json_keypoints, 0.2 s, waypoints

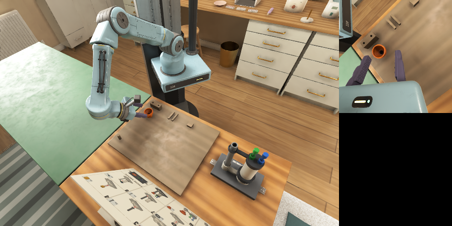R 463 -269 103, -4 75 -66, 100 6 0, 58. Camera 978 -270 701, -62 14 -77, 31 95 -8
{"arm": {"points": [468.3, -359.6, 181.3, 424.5, -271.4, 102.4, 502.3, -266.9, 102.8]}}

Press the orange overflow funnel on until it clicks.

{"arm": {"points": [451.6, -370.9, 155.1, 403.5, -281.2, 80.6, 481.1, -273.8, 80.2]}}
